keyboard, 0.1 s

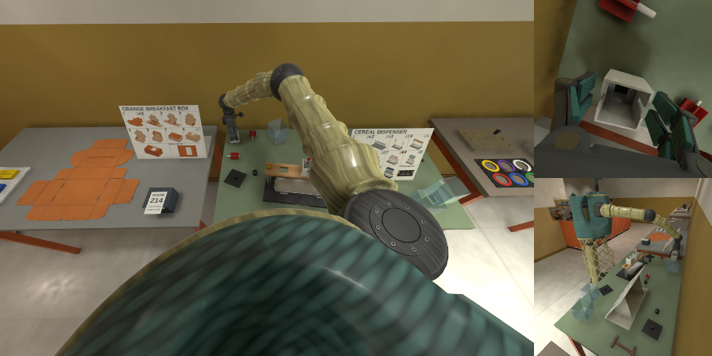R -216 821 867, 1 100 1, 19 0 -98, 82. Base. Head -34 57. Camera 1635, 0 84 54, 100 0 0

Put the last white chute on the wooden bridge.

> x31
